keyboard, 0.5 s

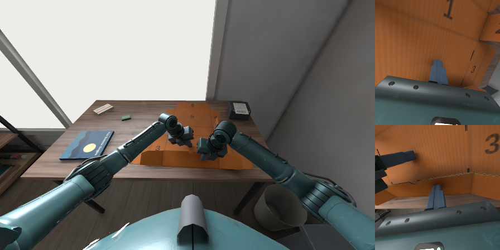R 71 506 346, -25 95 19, 97 26 -2, 0. L 12 530 440, 44 89 16, 90 -43 -7, 0. Base. Camera 547, 0 67 75, 100 0 0

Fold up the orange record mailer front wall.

R> f3 w1 k1
